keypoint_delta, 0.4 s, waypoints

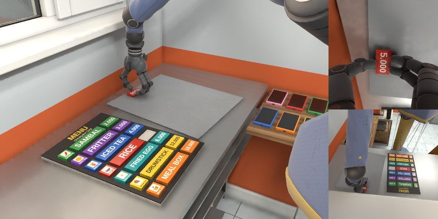R -133 639 1309, -4 100 2, 81 5 -58, 32, tips 0 -28 159, 15 27 160, -15 27 160. Base. Camera 661, 0 49 87, 100 0 0

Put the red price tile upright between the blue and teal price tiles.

R503479490514501493485499504t500506497i500495498m500496498 B500500500
